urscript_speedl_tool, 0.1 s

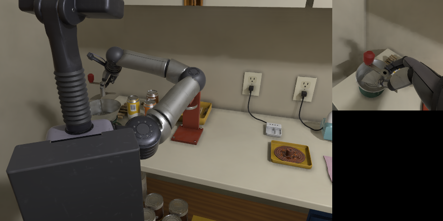R -270 400 1062, -51 86 4, 18 6 98, 14, tips 13 25 105, 20 52 105, 5 51 105, -9 36 47. Base. Camera 671, -1 44 90, 100 2 0

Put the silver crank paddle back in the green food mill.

speedl(in_tool([0.080, 0.125, 0.067, -0.14, -0.08, 0.09]), a=5)
rq_move(255)
set_thumb([0.000, 0.000, 0.000])
set_index([0.000, 0.000, 0.000])
set_middle([0.000, 0.000, 0.000])
set_ring([0.000, 0.000, 0.000])
set_base([0.000, 0.000, 0.00])
